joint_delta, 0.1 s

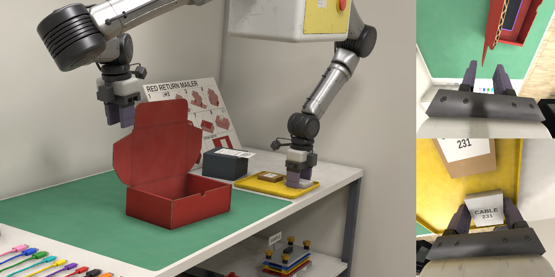R joints -1 68 -77 108 17 -42 75, 112 -390 17, 0 -1 -100, -5 -100 1, 66. L joints 40 59 -73 130 59 -78 -29, 323 217 246, -3 -17 -99, -99 12 1, 34. Torso joints 562. Camera -702 1506 546, 51 -84 -20, -85 -53 7

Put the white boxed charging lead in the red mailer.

R500501500502500499500497
